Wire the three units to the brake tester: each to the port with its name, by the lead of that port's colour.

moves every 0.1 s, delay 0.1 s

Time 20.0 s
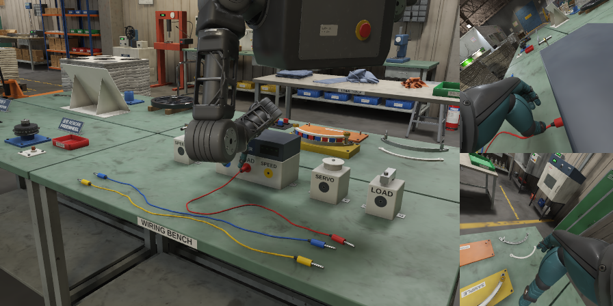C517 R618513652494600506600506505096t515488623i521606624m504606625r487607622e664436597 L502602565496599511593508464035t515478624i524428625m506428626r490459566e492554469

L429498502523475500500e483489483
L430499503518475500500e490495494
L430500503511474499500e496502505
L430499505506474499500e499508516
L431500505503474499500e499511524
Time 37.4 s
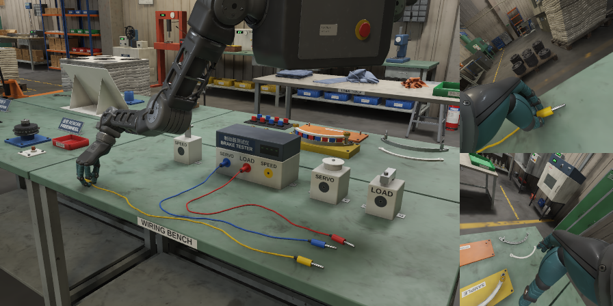C517 R618513652494600506600506505096t515488623i521606624m504606625r487607622e664435597 L386619561495600502556501583012t515470625i524442626m507444625r490460566e461549514

Lt501492498i499503499m499501499r500500499
Lt501484496i499507498m499503498r500500497
Lt502476492i498511496m499508495
Lt502476492r500500497
L501502499m499510495r500500497
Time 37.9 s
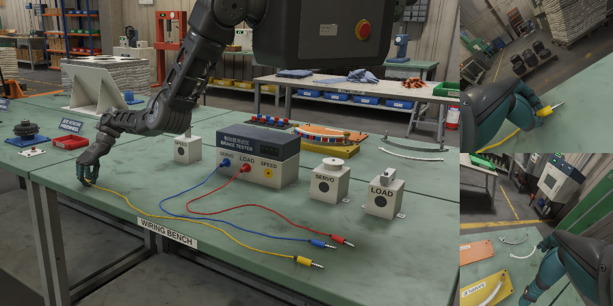C517 R618513652494600506600506505096t515488623i521606624m504606625r487607622e664435597 L386619560495600502556501583009t515468624i524442625m506445625r490460564e461549514

Li497511496
L501500499500501501500i497512496r500500497
L501497498500503502500
L501491498502506504500r500499497
L501482500504510506500
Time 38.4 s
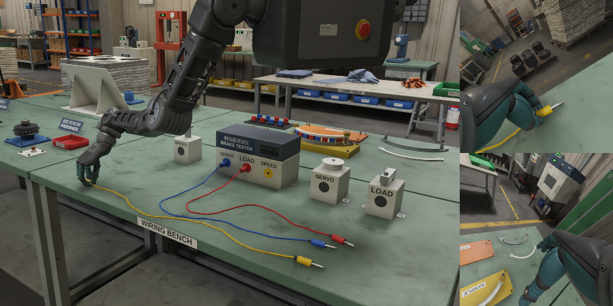C517 R618513652494600506600506505096t515488623i521606624m504606625r487607622e664436597 L386619560494600502557502582008t515467624i523442626m505445625r490460560e462550512

L508477504505515510500
L519477510504520514500r500499498e513507457
L529479515504523517500
L533481519505523518500
L535484521505524516500
